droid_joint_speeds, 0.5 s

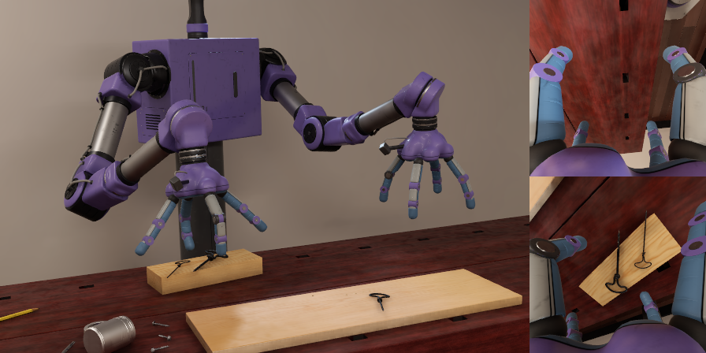R joints 15 34 113 99 -151 -91, 537 -403 80, 17 -3 -98, -96 23 -17, 147, tips 0 -83 179, 144 0 160, 0 84 179, -146 0 158. L joints 55 -12 58 54 -155 89, 724 155 114, -3 8 -100, -95 -31 0, 195, tips 0 110 179, 109 -1 179, 0 -110 179, -110 0 179. Camera 1701 -1287 490, -73 67 -18, 68 73 -3

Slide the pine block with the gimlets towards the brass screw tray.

[-0.07, -0.04, 0.03, -0.09, 0.03, -0.03, 0.34, 0.000, 0.001, 0.001, -0.001, 0.001, 0.002, 0.000, -0.017, 0.000, 0.000, 0.000, 0.000, 0.00, 0.00, 0.00, 0.00, 0.00, 0.00, 0.00, 0.000, 0.000, 0.000, 0.000, 0.000, 0.000, 0.000, 0.000, 0.000, 0.000, 0.000, 0.000]
